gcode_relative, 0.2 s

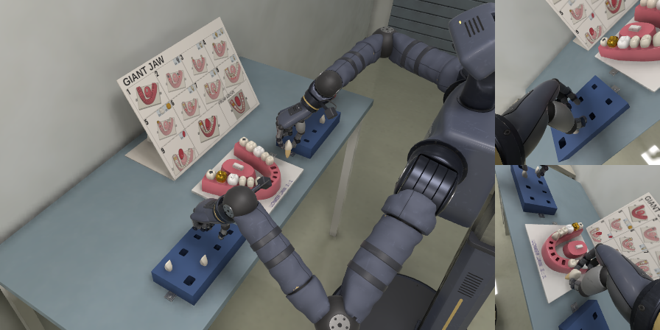R 487 34 128, 0 0 -100, 74 67 0, 7, tips 15 32 124, 16 63 125, 7 45 62, -10 43 56, -22 42 51. L 486 412 109, 0 -1 -100, -98 18 0, 15, tips 15 -25 124, 15 -68 125, 6 -44 74, -10 -40 66, -21 -39 60. Base. Camera 14 994 1020, 40 -62 -68, -84 -55 1

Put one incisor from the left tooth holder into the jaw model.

T1 G91 G1 X13.7 Y28.9 Z-4.8 A-0.2 B-0.3 C9.0 S0.0
T2 G91 G1 X-4.1 Y39.2 Z-2.8 A0.1 B0.1 C7.1 S15.2
